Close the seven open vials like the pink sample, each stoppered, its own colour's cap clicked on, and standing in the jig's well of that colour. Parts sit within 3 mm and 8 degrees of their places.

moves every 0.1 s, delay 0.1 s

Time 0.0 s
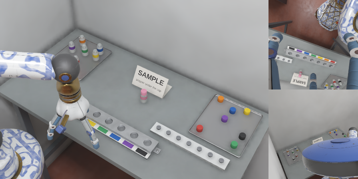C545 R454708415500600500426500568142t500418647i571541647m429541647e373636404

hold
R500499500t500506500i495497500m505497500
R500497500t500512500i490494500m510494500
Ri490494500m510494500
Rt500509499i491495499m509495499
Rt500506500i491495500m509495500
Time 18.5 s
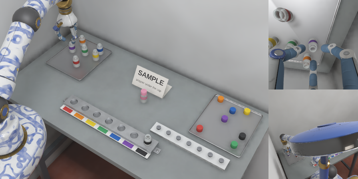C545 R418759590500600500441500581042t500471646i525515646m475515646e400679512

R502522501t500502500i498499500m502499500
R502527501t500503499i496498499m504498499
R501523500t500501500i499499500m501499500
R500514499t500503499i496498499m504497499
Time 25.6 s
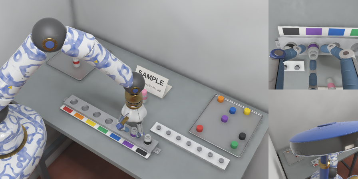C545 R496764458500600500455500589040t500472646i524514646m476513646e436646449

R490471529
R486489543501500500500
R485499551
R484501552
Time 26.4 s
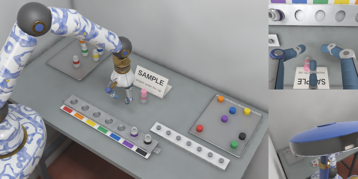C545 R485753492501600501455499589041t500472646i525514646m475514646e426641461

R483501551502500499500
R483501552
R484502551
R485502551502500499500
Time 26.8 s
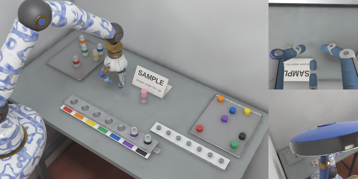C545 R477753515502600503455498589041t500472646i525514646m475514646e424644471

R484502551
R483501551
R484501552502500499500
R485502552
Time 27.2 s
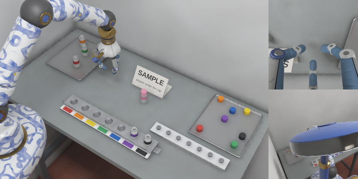C545 R470754537502600504455497589041t500472646i525514646m475514646e422650482

R484502551
R484502551502500500500
R484502551502500499500
R484502550502500499500
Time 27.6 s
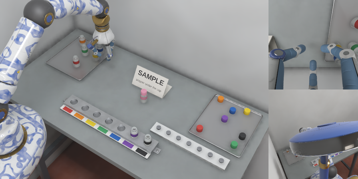C545 R463755559503600506456496590041t500472646i525514646m475514646e419659493

R485503549
R486505546
R489507537
R493507525
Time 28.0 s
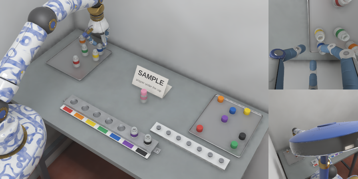C545 R457756577503600507456495590041t500472646i525514646m475514646e417676505

R497504513
hold
hold
R500500500
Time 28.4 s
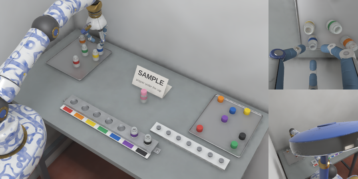C545 R454759586504600507456495590041t500472646i525514646m475514646e416686509

R500500500501500500500
hold
hold
hold
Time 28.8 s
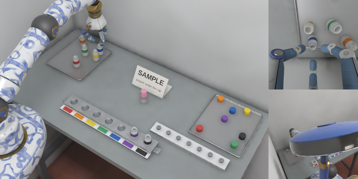C545 R454759587504600508456494589041t500472646i525514646m475514646e416684509

R500512498
R500523497t500501500i499500500m502499500
R500527498t500503499i496498499m505498499
R500523499t500501500i499500500m502499500
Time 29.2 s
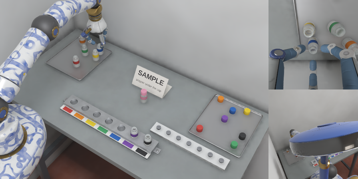C545 R454763586504600508456494589041t500472646i524514646m475514646e416685509

R500513500t500504499i495497499m505497498
R500504500t500500501i501501501m499501501
hold
Rt500500501i500500501m500500501
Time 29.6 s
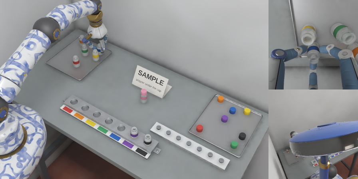C545 R454770586504600508456494589033t500475646i521512646m479512645e417688509

Rt500507500i494496500m506496500
Rt500507500i495497500m505497500
Rt500505498i495497498m506497498
Rt500508497i489494495m511494495
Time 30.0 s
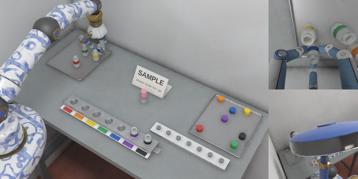C545 R454770586504600508456494589028t500478647i519511647m481511647e417688509

Rt500512494i484490491m517490491
Rm515491492
Ri485492492
hold
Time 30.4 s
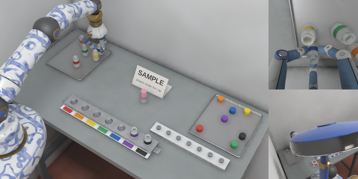C545 R454770586504600508456494589025t500480646i518510646m483510646e417688509

hold
R501488499
R501475496
R502462488
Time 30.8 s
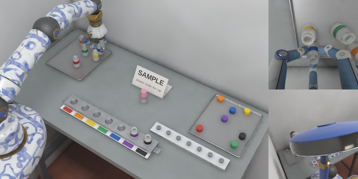C545 R454770586504600508456494589025t500480646i518510646m483510646e417687509

R505456479
R508461467e496452477
R509471457
R511482450
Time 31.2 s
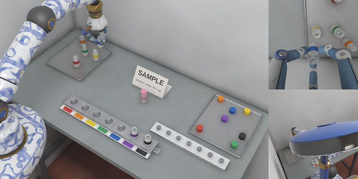C545 R456752577504600509456494589025t500480646i518510646m483510646e416669502

R513491446
R513498445
R512501446
R512503446498500501500
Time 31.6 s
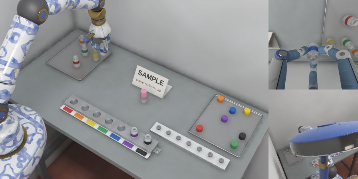C545 R461747558504599509456493589025t500480646i518510646m483510646e416652488

R512503446
R513503446
R513503446
R512503446
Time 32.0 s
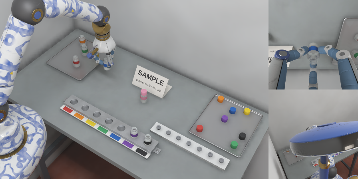C545 R467748532503600508456494589025t500480646i518510646m483510646e417643476

R512503447498500500500
R512503447
R513504447
R512504446499500501500
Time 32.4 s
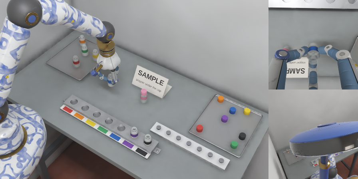C545 R472750512504600507455495589024t500480646i518510646m483510646e418638465

R512504447
R512506448
R512508450
R511512453
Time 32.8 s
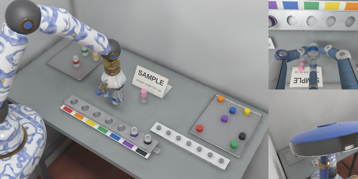C545 R479752486503600507455495589024t500480646i518510646m483510646e421636455

R510517458
R507520470499500500500
R504520483
R501512493
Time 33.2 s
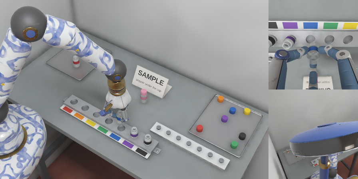C545 R483759469503600507455495589024t500480646i518510646m483510646e426638449

R500504498
hold
hold
hold
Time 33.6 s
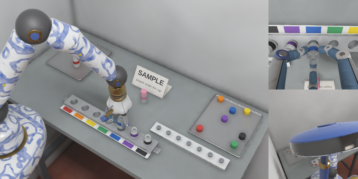C545 R483762467503600506455496589024t500480646i518510646m483510646e428639449

hold
R500507500
R500515501
R500517501
R500513500
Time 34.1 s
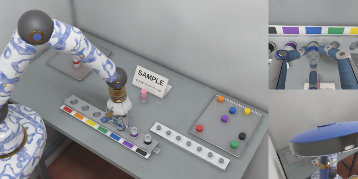C545 R484765467503600506455496589024t500480646i518510646m483510646e430641450

R500507499
R500502500
hold
hold
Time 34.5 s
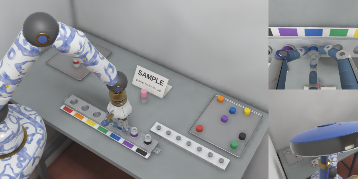C545 R484769467503600506455496589024t500480646i518510646m483510646e432643450

Rt500508497i489494495m511493495
Rt500503499i496498499m504498499
Rt500499500i501500500m499500500
R500500500t500499500i501501500m499501500
Rt500498500i501501500m499501500
Rt500498500i502501500m498501500
Rt500494500i505503500m495503500
R500498500i505503500m495503500
R500488500
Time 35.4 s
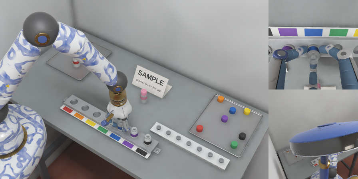C545 R484769467503600506455496589032t500476646i521512646m480512646e432643450

R499475501t500498500
R497463506m499501500
R494459514
R489472529
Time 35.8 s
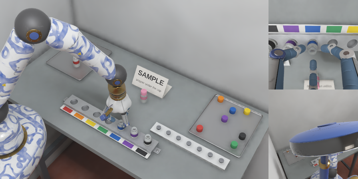C545 R483759468503600506455496589041t500471646i525514646m476514646e426638449

R483489544499500501500m499500500
R481500551e492501525
R480502552
R480502551500500501500
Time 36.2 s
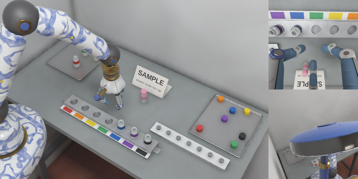C545 R477752482503600505455497589042t500471646i525514646m475514646e419635455

R480502550499500501500
R481502551
R480502551
R480502551500500500500
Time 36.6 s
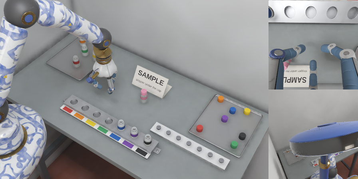C545 R467753506502600503456498590042t500471646i525514646m475514646e417638466

R480502551
R480502551500500501500
R480501551500500501500
R480501551
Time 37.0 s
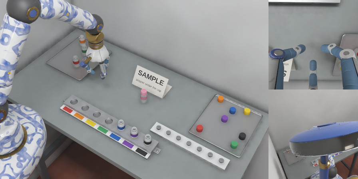C545 R458754528501600502456499590042t500471646i525514646m475514646e415643477

R480502551500500500500
R481502551
R481502551500500500500
R480502551
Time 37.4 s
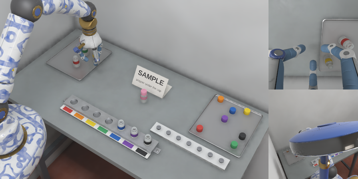C545 R449755550501600501456499590042t500471646i525514646m475514646e412651489

R480502551500500500500
R481503550
R482504547
R485507537
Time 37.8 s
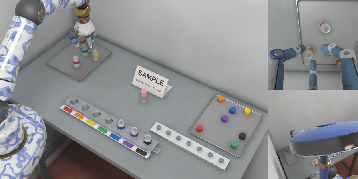C545 R440756572500600500456500590042t500471646i525514646m475514646e409664502

R490508525500499500500
R496505512
R500502504501500500500
hold
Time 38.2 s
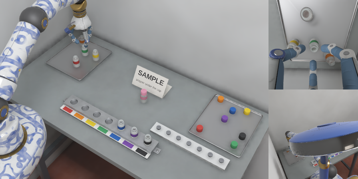C545 R435758584500600499455501589042t500471646i525514646m475514646e408677509

hold
R500500500
hold
hold
R500511500
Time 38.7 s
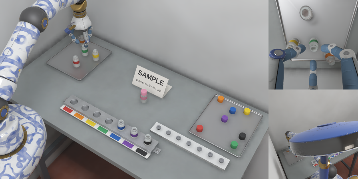C545 R435759584500600500456500590042t500471646i525514646m475514646e408677509

R500523501t500502500i499499500m502499500
R500527501t500503499i496498499m504498499
R500523501t500501500i499499500m502499500
R500514500t500503499i496498499m504498499
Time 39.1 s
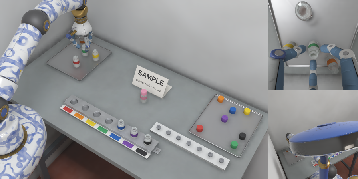C545 R435768584500600500456500590038t500473646i523513646m477513646e408680511

Rt500507498i491495497m509495497
Rt500501500i499499500m502499500
Rt500499501i501501501m500500501
Rt500499501i501501501m500500501
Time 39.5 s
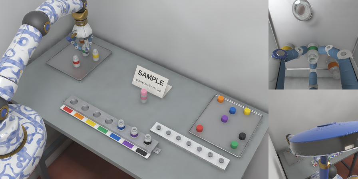C545 R435770584500600500456500590029t500476645i519511645m481511645e408682511

Rt500505498i493496497m507496497
Rt500511496i486492494m514492493
Rt500502501i499499501m502499501
Rt500501500i499499500m502499500
Rt500506498i493496497m508495497
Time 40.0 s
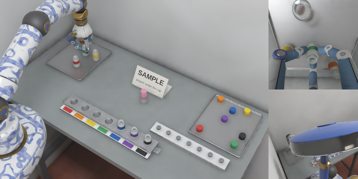C545 R435770584500600500456500590026t500477645i518510645m483510645e408682511

Rt500511495i486492493m514491492
Rm514492492
Rt500512495i486492493m514492492
Rm514492493
